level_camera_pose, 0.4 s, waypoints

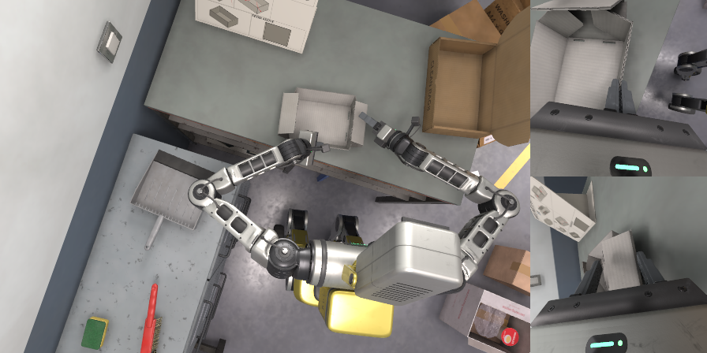R 365 1168 287, -53 53 66, 65 75 -9, 62. L 203 1204 199, 57 79 21, -12 33 -93, 2. Base. Camera 1256, 1 100 7, 100 -1 0
R591792322447553566565575491062 L551801300557579521488533407002 B500500500

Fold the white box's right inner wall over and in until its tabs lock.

R588795322448553566565575491062 L550803300556580520488532406000
